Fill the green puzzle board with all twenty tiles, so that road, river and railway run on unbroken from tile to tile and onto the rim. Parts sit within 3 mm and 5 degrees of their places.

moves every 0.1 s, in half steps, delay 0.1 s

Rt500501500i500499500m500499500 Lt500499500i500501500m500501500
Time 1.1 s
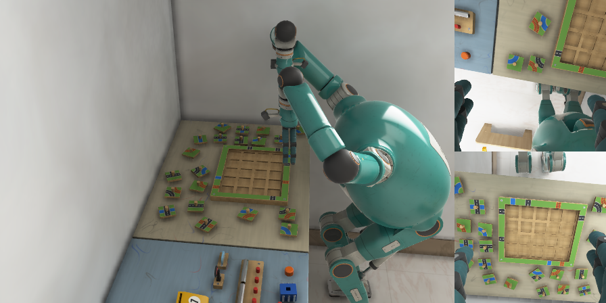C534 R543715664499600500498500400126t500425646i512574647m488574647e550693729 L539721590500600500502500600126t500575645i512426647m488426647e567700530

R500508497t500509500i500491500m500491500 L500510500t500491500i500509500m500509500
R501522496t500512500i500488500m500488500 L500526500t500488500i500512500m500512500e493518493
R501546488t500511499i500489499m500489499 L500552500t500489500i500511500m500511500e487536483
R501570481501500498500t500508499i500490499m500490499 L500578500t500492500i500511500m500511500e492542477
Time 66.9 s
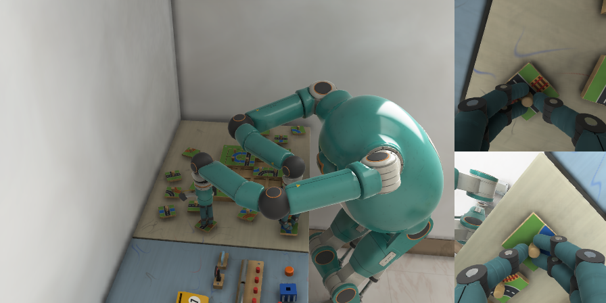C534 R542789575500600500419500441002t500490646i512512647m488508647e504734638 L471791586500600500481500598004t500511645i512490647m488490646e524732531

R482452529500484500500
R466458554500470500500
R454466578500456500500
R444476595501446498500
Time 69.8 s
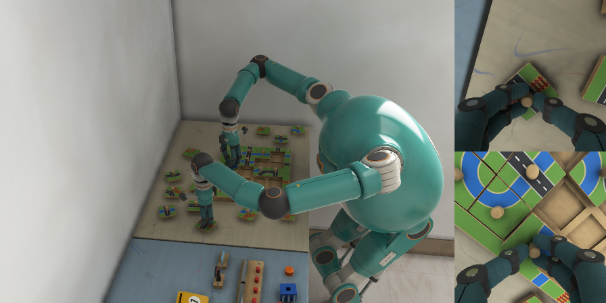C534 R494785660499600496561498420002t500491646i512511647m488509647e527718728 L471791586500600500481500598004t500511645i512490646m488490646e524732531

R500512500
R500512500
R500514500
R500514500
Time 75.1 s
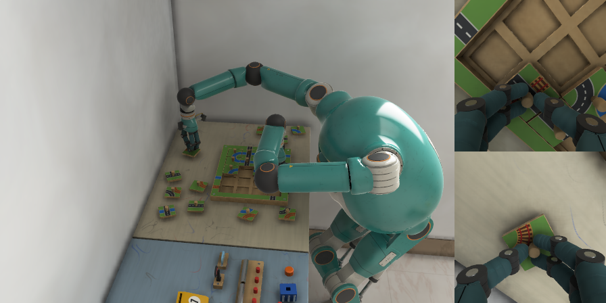C534 R453788695500600500560500420002t500490646i512512647m488508647e522722723 L536790639500600500441501581008t500513645i512489646m488488646e523735565

R521452474500514500500 L501460498t500509500i500490500m500491500
R538456451500526500500 L504456484500498500500t500508500
R556464429498536499500 L507462463500494500500
R569478414500546497500e506484505 L511476434500492500500m500497500
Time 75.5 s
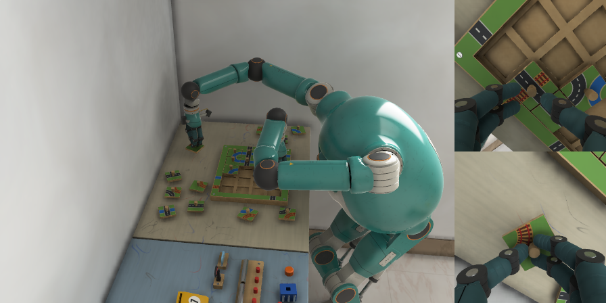C534 R461779685499600500544500410002t500490646i512512647m488508647e524718725 L537781636500600500440500580025t500522645i512480646m488480646e522730562

R576488404501552498500e498486496 L515492407500490500500
R580496400501554498500 L519500385500486500500
R580500400498554499500 L520504376500484500500
R580500400498554499500 L520510384498486499500
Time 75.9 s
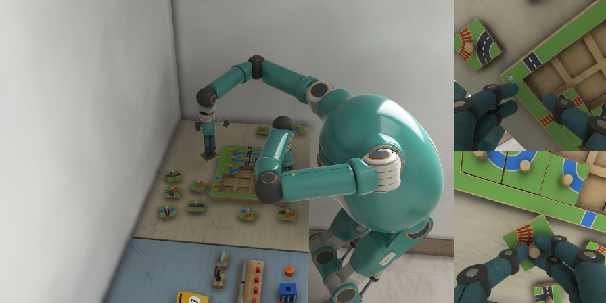C534 R478777664499600500507500400002t500490646i512512647m488508647e522717723 L540780613500600501432499573027t500523645i512479646m488478646e523731539

R580498400500554497500 L517516401498490499500
R580500400500554497500 L511524429498492499500
R579500404500554500500e456514444 L508528459
R570500413500550500500e457510440 L504520481
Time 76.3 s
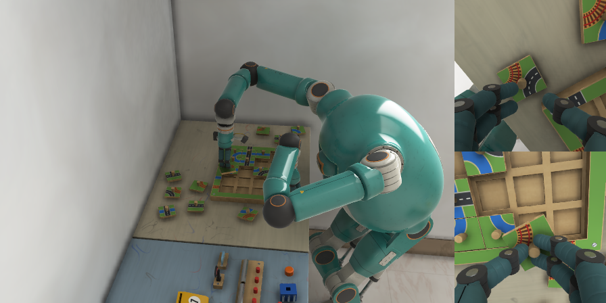C534 R495777642499600500468500405002t500490646i512512647m488508647e514721713 L542785597500600500428500569027t500523645i512479646m488478646e527734523

R559502429500540497500e465510445
R542508449498528499500
R526522467500518500500
R512536487
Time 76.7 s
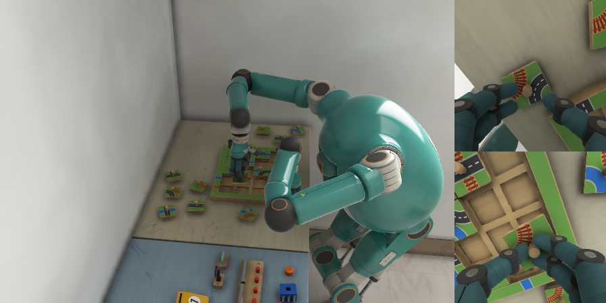C534 R504779631499600500449500414002t500490646i512512647m488508647e508722705 L543786596500600500428500569027t500523645i512479646m488478646e528735522

R502538497498504499500
R500526500
R500510500
hold
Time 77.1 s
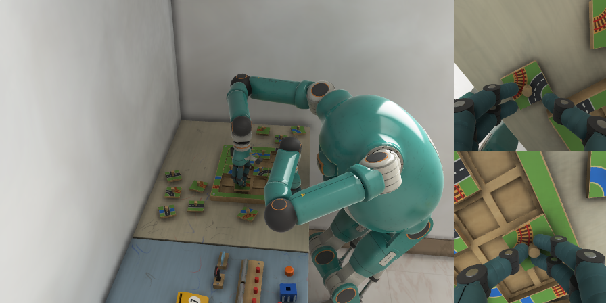C534 R504785629500600500446500416002t500490646i512512647m488508647e508727704 L543786596500600500428500569027t500523645i512479646m488478646e528735522

hold
R500504503499504502500 L500514500t500496500i500503500m500504500
R500510503498508503500 L502526501t500495500i500504500
R502514501 L503526500t500495500i500504500m500504500
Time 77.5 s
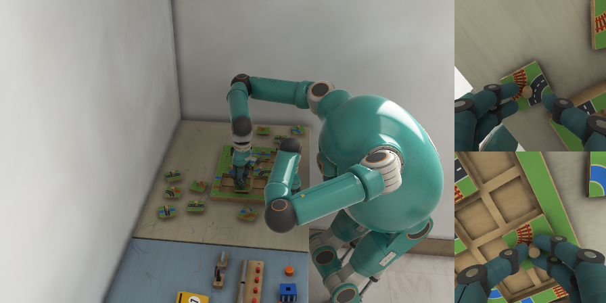C534 R504786630499600499444498417002t500490646i512512647m488508647e508727704 L543789596500600500428500569022t500520645i512481646m488481646e528737522

R502514501499502502500 L500520500t500495500i500504500m500504500
R500514500 L500514500t500495500i500504500m500504500
R500514500 L500508500t500495500i500504500m500504500
Lt500495500i500504500m500504500
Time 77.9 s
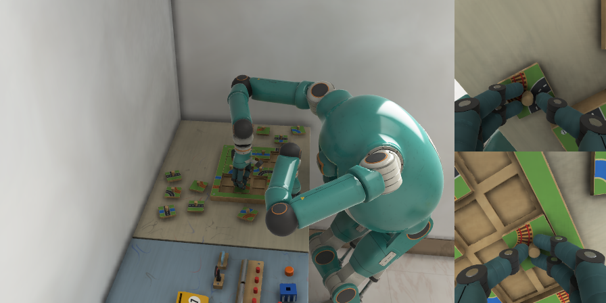C534 R505789630498600498443498418002t500490646i512512647m488508647e508728705 L543792596500600500428500569013t500514645i512485646m488485646e529739522

Lt500495500i500504500m500504500
Lt500495500i500504500m500504500
Lt500495500i500504500m500504500
Rt500502499i500498499m500499500 Lt500501500i500499500m500505500
R500502500t500501500i500499500m500499500 Lt500498498i500502499m500501499
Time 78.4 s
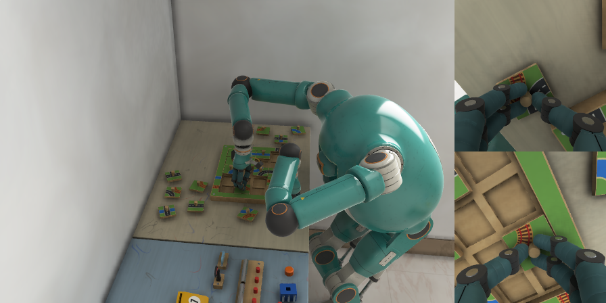C534 R505789630498600498443498418002t500490646i512512647m488508647e508729705 L543792596500600500428500569003t500509646i512489647m488489647e529739522

Rt500499500i500501500m500501500 L500496500t500497498m500500499
R500500500t500498500i500502500m500502500 L500484500t500495498i500503499
R500494500t500496500i500504500m500504500 L499470502t500496499m500501499
R500476500t500495500i500505500m500505500 L493460513500498500500
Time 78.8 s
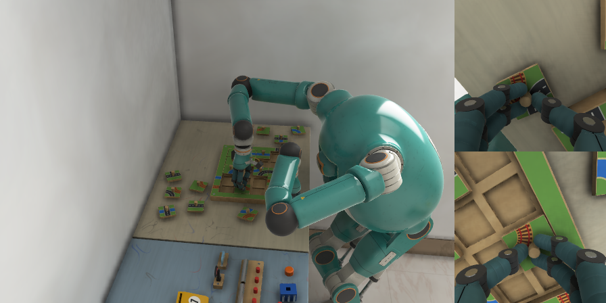C534 R505789630498600498443498418005t500489646i512513647m488509647e508729705 L543789596500600500428500569003t500509645i512488647m488489646e528737522

R497460500t500489500i500511500m500513500 L486454529
R484456498501502498500i500507500m500511500 L474458553500498500500
R467462498i500503500 L465464573500498500500
R441476500501506498500m500503500 L455476591500496500500
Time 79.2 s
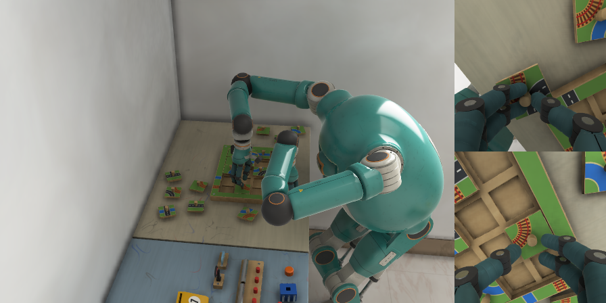C534 R503783630498600499443498418023t500480646i512521647m488519647e508726704 L540781602500600500427500568003t500508645i512488647m488489646e525732528

R417492502501508498500 L450486600500496500500
R398500501501510498500e490496480 L450494604500496500500
R388502498501510498500e485496469 L451498603502496501500
R382500499502510501500 L456500592502496501500
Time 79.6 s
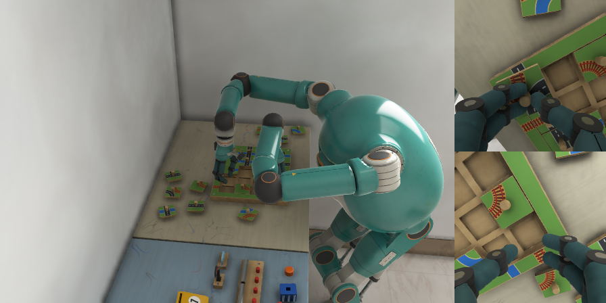C534 R487780630500600500438500421027t500477646i512521647m488522647e506724701 L530778623501600499425501566003t500508645i512488647m488489646e521729549

R381500501500510503500 L462502576500496503500
R380500500500512503500 L471512553
R384502500500512503500 L482524532
R395508498500510503500 L492534514
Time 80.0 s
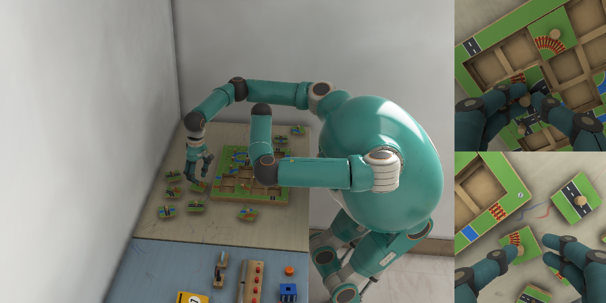C534 R461779630501600500432501427027t500477646i512521647m488522647e502725691 L522779640500600499424501564003t500508645i512488647m488489646e522728565

R412518499500508503500 L496538505
R437526499 L500526500
R461528499500502503500 L500510500
R483520500
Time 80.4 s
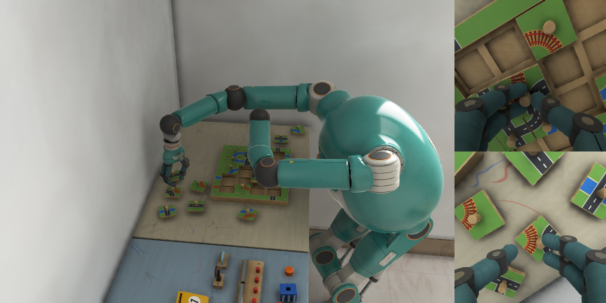C534 R442784630501600500428501431027t500477646i512521647m488522647e499727676 L521785642500600499423500564003t500508645i512488647m488489646e523731566

R494508501
hold
hold
R500512497t500505500i500495500m500495500 L500502503498494499500
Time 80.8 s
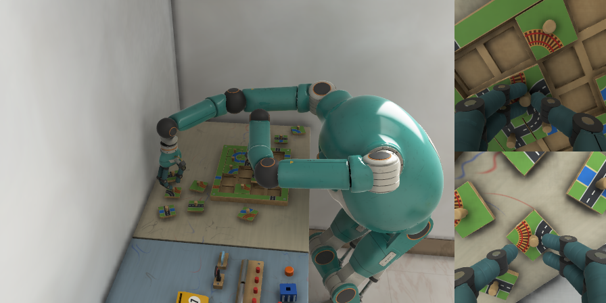C534 R440785630500600500428500431027t500477646i512521647m488522647e499728676 L521785642500600500423500564003t500508645i512488647m488489646e523731566

R500526497t500506500 L500504503495490496500
R501528498t500506500i500495500m500495500e500506497 L499508502496492499500
R500520500t500506500i500495500m500495500 L499510502
R500512500t500506500i500495500m500495500 L500512500500500500500
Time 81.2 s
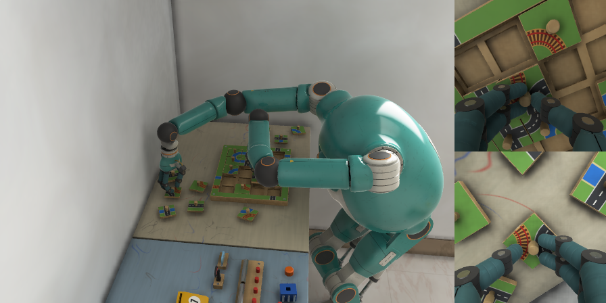C534 R440790630500600500428500431014t500484646i512516647m488516647e499729675 L521787642500600497420502560003t500508645i512488647m488489646e524731568

R500508500t500506500i500495500m500495500 L500514500
Rt500506500i500494500m500494500 L500514500
R500500500t500506500i500494500m500494500 L500512500
Rt500501500i500499500m500494500 L500508500
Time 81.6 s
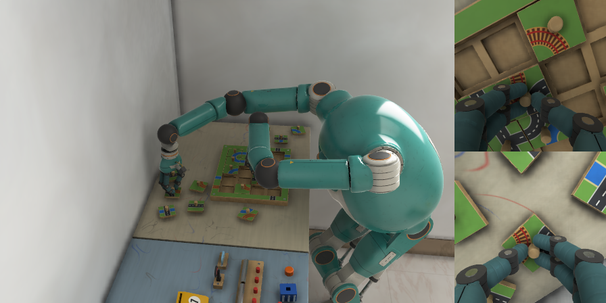C534 R440791630500600500428500431004t500490646i512511647m488511647e499730675 L521789642501600497420502560003t500509645i512488647m488489646e524733568

Rt500503498i500498499m500498499
hold
hold
L503504500t500498499m500501500
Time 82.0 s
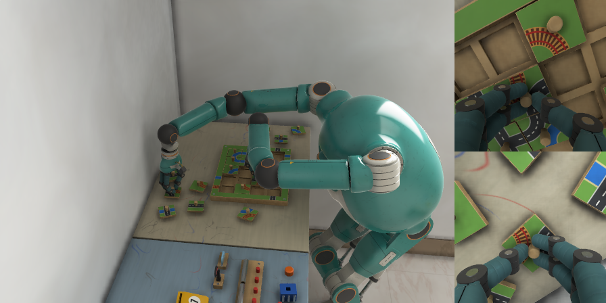C534 R440791630500600500428500431002t500490646i512510647m488510647e499730675 L521790642500600497420502560002t500509646i512489646m488490646e524733568

R500496500 Lt500499500i500501500m500500501
R500484500 L503502500t500501500i500499500m500499500
R500470500 L503496500t500502500i500497500m500497500
R509458501500488500500 L500478500t500504500i500496500m500496500
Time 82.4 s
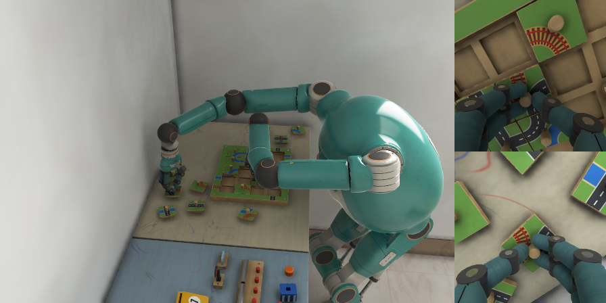C534 R440788630500600500427500431002t500491646i512510647m488510647e499728675 L521790642501600497420502560005t500510646i512487647m488489646e524733568

R521454505500472500500 L498460499t500504500i500496500m500495500
R537456507500450500500 L497454488t500511500i500491500m500490500
R552464510500430500500 L494460471502500501500i500494500m500493500
R565478512500412497500 L486476448
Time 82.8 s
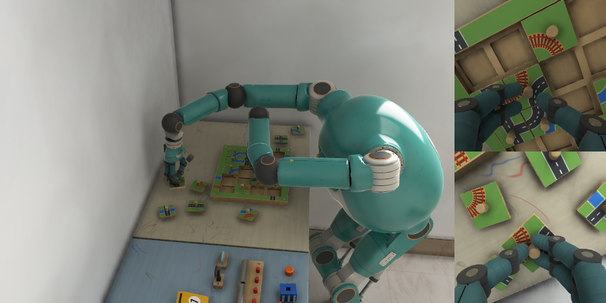C534 R448779631499600500456500410002t500491646i512510647m488510647e500724684 L520781639500600498420501560023t500520646i512480647m488480646e523729565

R574488514500402497500e517488562 L478492428503500500500
R576494515500400497500e518488557 L474500410
R576498515500398497500e519492553 L474500400503500500500
R576500515498398499500 L473500397
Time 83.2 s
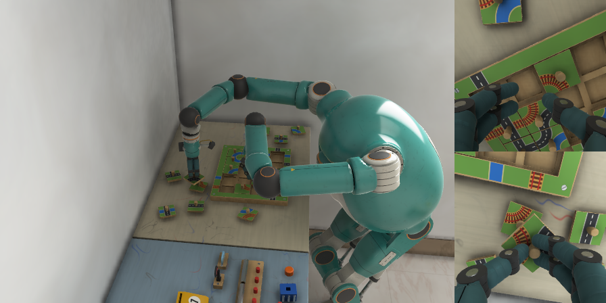C534 R462777634500600500519500402002t500491646i512510647m488510647e503723694 L516780624500600500420500560026t500522646i512479647m488479646e521729552

R576500515498398499500 L472502399
R574500514501398498500 L477510409
R576502515501398498500 L479518423
R576500515498398499500e520490534 L485526445
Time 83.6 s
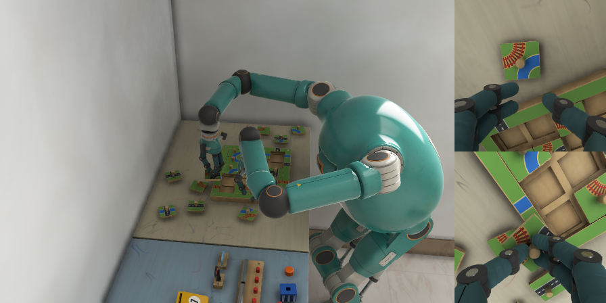C534 R480777637499600500587501450002t500491646i512510647m488510647e509722706 L509782602500600501420499561026t500522646i512479647m488479646e525731527

R576500515498398499500e519488531 L492528467
R576500515500398497500e519490531 L496518485
R574500514500400497500 L498508496
R565498512500412500500
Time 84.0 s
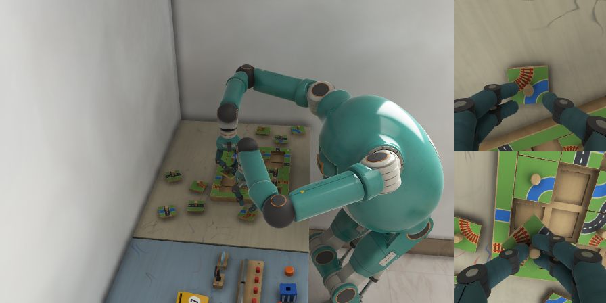C534 R496777640500600500597500524002t500491646i512510647m488510647e513720713 L508786597500600501420500560026t500522646i512479647m488479646e527732524

R555502513500426500500
R539510508498446499500
R524522505500466497500
R510534503501484498500
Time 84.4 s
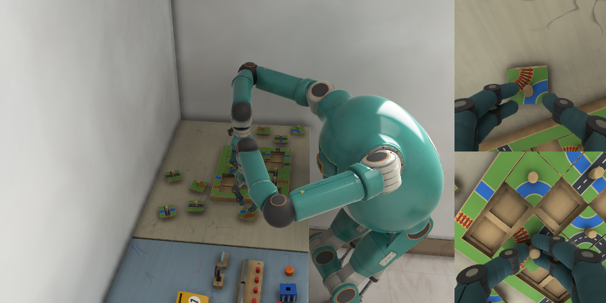C534 R506780642500600500579500562002t500491646i512510647m488510647e515721716 L508786597500600500420500560026t500522646i512479647m488479646e527732524

R504540501
R500526500
R500508500
hold
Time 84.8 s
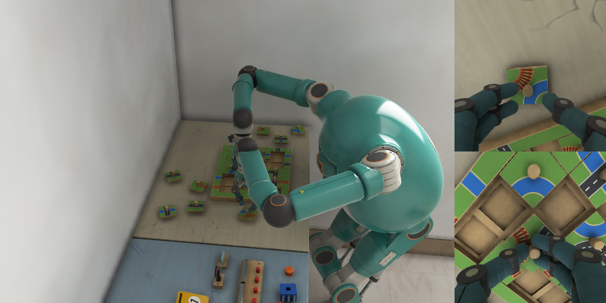C534 R506785642500600500578500563002t500491646i512510647m488510647e515723716 L508786597500600500420500560026t500522646i512479647m488479646e527732524

R500500500
L500502500t500495500i500504500m500503501
R497504500505498496500 L500512500t500494500i500505500m500504501
R496510499509496494500 L502524501t500494500i500505500m500504500
R497514498 L500526500t500494500i500505500m500506500
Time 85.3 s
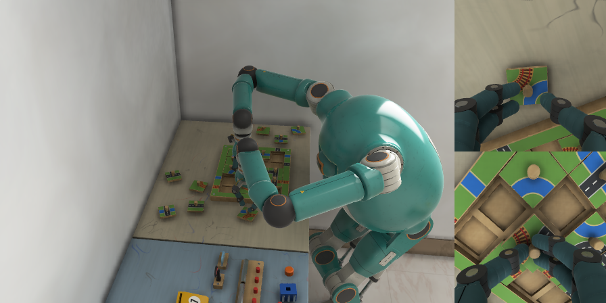C534 R506786642502600502577497564002t500491646i512510647m488511647e514724714 L508788597500600500420500560018t500518646i512483647m488482647e527734524

R498516499503500500500 L500520500t500494500i500505500m500506500
R501516498 L500512500t500494500i500505500m500505500
R503514500 L500508500t500494500i500505500m500506500
R500508500 Lt500494500i500505500m500506500
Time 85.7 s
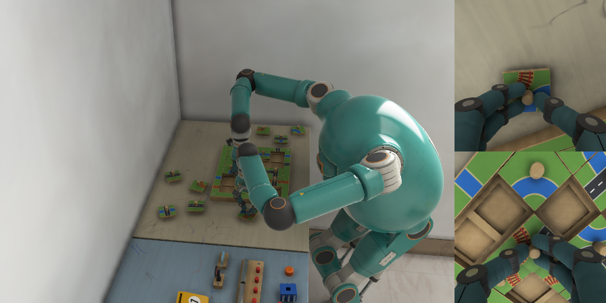C534 R506789642503600505577495564002t500491646i512510647m488511647e513726713 L508791597500600500420500560006t500511646i512488647m488488647e527735524

Lt500499500i500501500m500501500
Lt500497498i500502499m500501499
hold
Rt500502500i500498499m500498499
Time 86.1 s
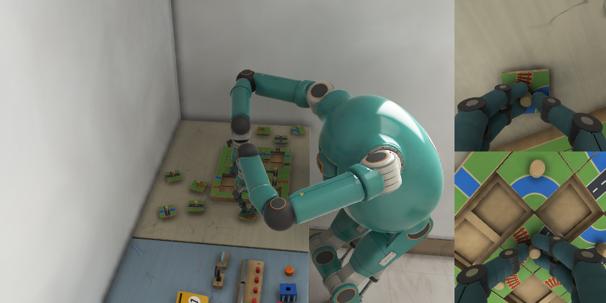C534 R506789642503600505577495564002t500491646i512510647m488511647e513727713 L508792597500600500420500560003t500509646i512489647m488489647e527735524

R500502500t500501500i500499500m500499500 Lm500502499
Rt500499500i500501500m500501500
R500500500t500497500i500502500m500502500
R500494500t500496500i500504500m500504500 L500496500
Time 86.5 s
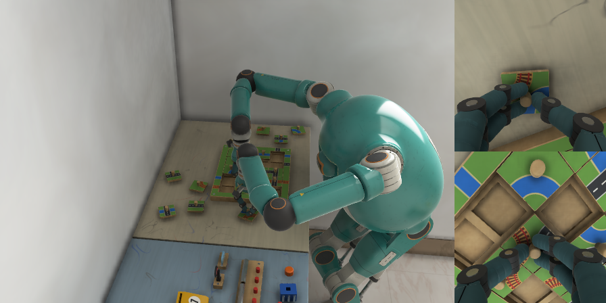C534 R505790642503600505577495564004t500490646i512511647m488511647e513727713 L508792597500600500420500560003t500509646i512489647m488489647e527735524

R500478500t500495500i500505500m500505500 L500484500
R497462500500502500500t500489500i500511500m500511500 L498470503
R485456504497512500500i500508500m500508500 L495458514500496500500
R465460507496528502500e507474510 L491452530500492500500
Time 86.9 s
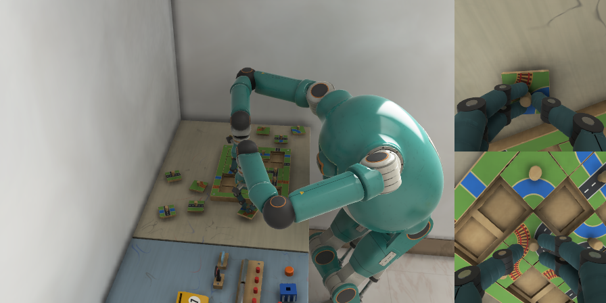C534 R504783642502600504579496561023t500480646i512520647m488521647e514723714 L507786599500600501420500560003t500509646i512489647m488489647e526732525

R436476513498552503500m500501500e506480509 L482456556498488499500
R411492517498572503500e502494504 L473466579498484499500
R392500521498588503500e496500495 L467478597500480500500
R379502524499598504500 L465486608500476503500
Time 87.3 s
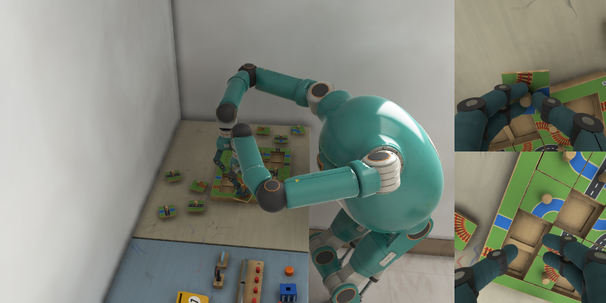C534 R487780646502600500599498515027t500477646i512522647m488522647e514721714 L503778614501600500413501550003t500509646i512489647m488489647e522728542

R376502524500602503500 L462494611500476503500
R376502524500604503500 L463500609500476500500
R375500523500604503500 L467500597500478500500
R375502523503602502500 L472502583502482501500
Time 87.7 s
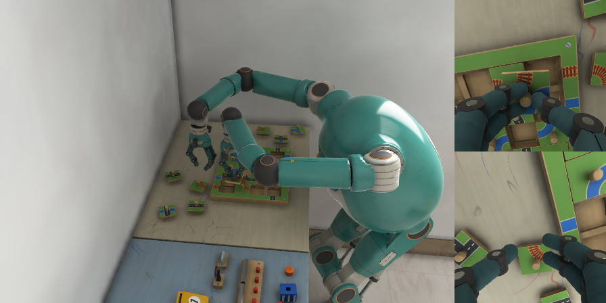C534 R460779652501600499581499442027t500477646i512522647m488522647e509723707 L495778637501600499406501534003t500509646i512489647m488489647e523725568

R389510521503590502500e470504439 L481512558500486503500
R407518517502576501500 L488522533500492503500
R435524512500554503500 L494534515
R461528506502534504500 L496538505
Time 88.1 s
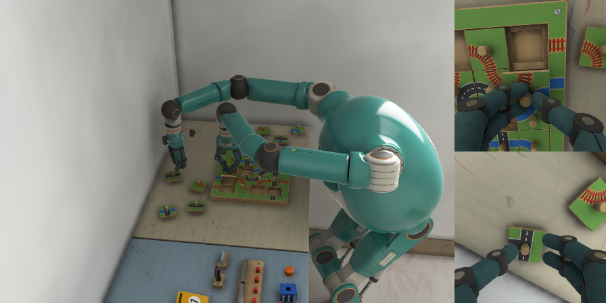C534 R440783656501600499538499407027t500477646i512522647m488522647e503725694 L493782646500600499404500527003t500509646i512489647m488489647e526726579

R480520503503516502500 L500528500
L500510500
hold
R501500498499500502500
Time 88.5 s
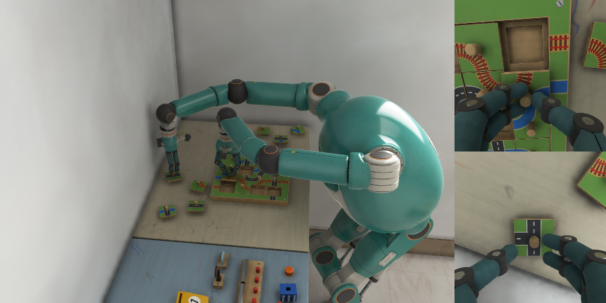C534 R437785656500600500531500405027t500477646i512522647m488522647e502726691 L492785646500600500404500528003t500509646i512489647m488489647e526728579

hold
hold
R500512500t500505499i500494499m500494499 L497506500499500494500
R500524500t500506499 L496510499497500490500
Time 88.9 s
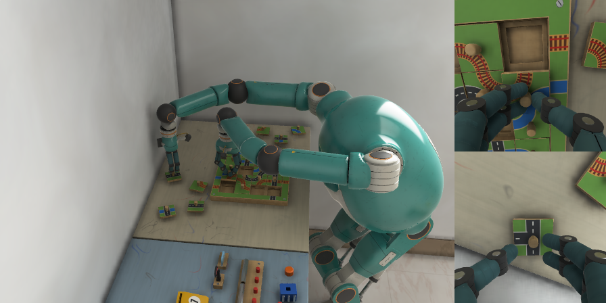C534 R437786656500600500531500405025t500478646i512521647m488521647e503727692 L492786646501600499404501528003t500509646i512489647m488489647e526728580

R500528500t500505500i500494500m500494500 L497514500496500492500
R501522498t500504500i500495500m500495500 L499514502
R501512498t500504500i500495500m500495500 L500514503
R500506500t500505500i500494500m500495500 L500514500
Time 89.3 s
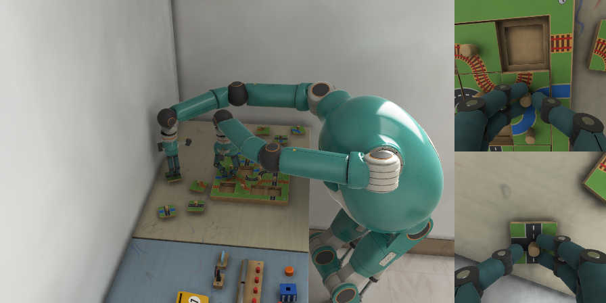C534 R438791656500600500531500405012t500485645i512513647m488514647e503729692 L492789646505600497404505528003t500509646i512489647m488489647e528729583

Rt500504500i500495500m500495500
R500502500t500504500i500495500m500495500
Rt500505500i500494500m500494500
Rt500501499i500498499m500498499
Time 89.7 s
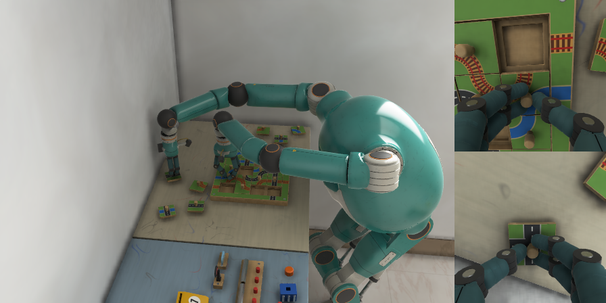C534 R437791656500600500531500405004t500488646i512509647m488509647e503729692 L492790646504600498404505528003t500509646i512490647m488490646e528730583

Rt500501499 Lt500498499i500501500m500501500
L500504500t500499500m500501500
Rt500503499i500498499m500498499 Lt500501500i500499500m500499500
L500500500t500502500i500497500m500497500
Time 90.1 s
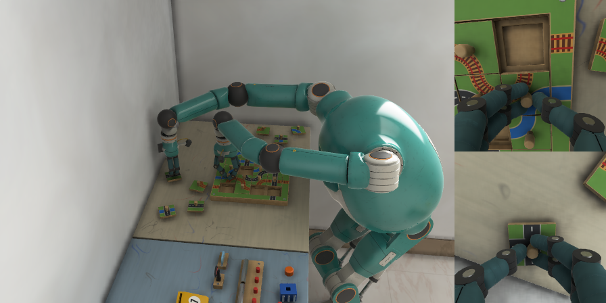C534 R438791656500600500531500405003t500488645i512508647m488509647e503729692 L492790646505600498404505528003t500510646i512490647m488490646e528730583

L500496500t500504500i500496500m500496500
R500498500 L500478500t500505500i500495500m500495500
R500494500 L500460497t500511500i500490500m500490500
R500484500 L497456483500496503500i500492500m500492500
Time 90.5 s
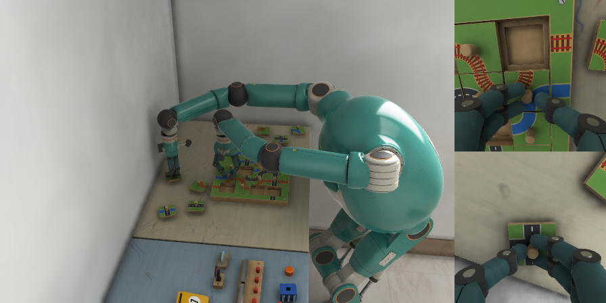C534 R437791656500600500531500405003t500489645i512508647m488509647e503729692 L492787646505600498404505528013t500515646i512485647m488485646e528729583

R501470498 L497460463502492504500i500495500
R509458487500506500500 L495474432502488504500
R524452473500514500500 L495488405502484504500
R547458452501524498500 L494494382502480504500
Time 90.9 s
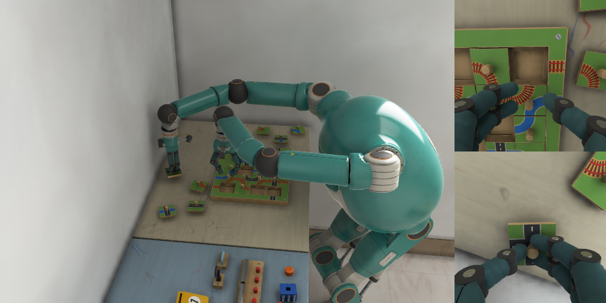C534 R439784654500600500528500404003t500489645i512508647m488509647e503727692 L491780636502600499402502521027t500523646i512479647m488479646e524725572

R563464432501534498500e504480508 L492494371500476503500
R577472417500542500500 L491494365500476500500
R587478410500548500500 L491494365500476500500
R592488406500550497500 L493496367498476499500
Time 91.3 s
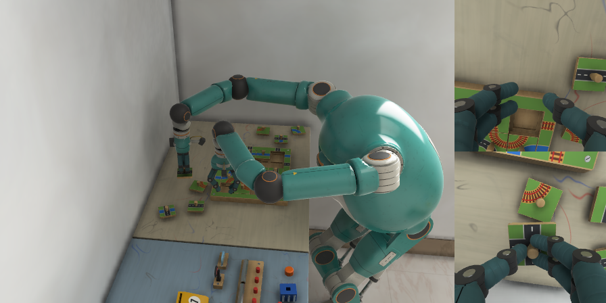C534 R456776636499600500497500400003t500489645i512508647m488509647e503723693 L488778604499600500400499502027t500523646i512479647m488478646e522727537

R592490403500550497500 L491494365498476499500
R591492405498550499500e488498459 L491494368500476497500
R592490406500550500500e488496452 L491494368498476499500
R592492406501550498500e487500439 L491494365500476500500
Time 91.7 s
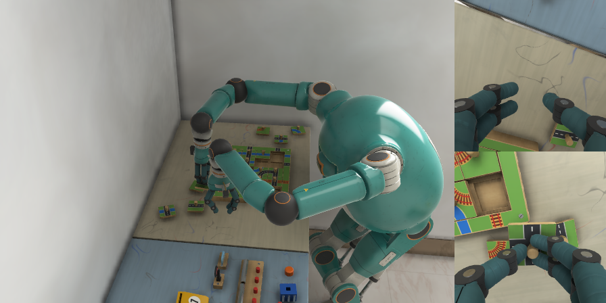C534 R475774616499600500461500408003t500489645i512508647m488509647e500723685 L486777576500600500401500483027t500523646i512479647m488478646e530726514

R588492408501548498500e489502430 L491494365500476500500
R580494417498544499500e491502434 L493494367498476499500
R569494429498538499500e494500439 L490492367498476499500
R548496451500528500500 L490494367498476499500
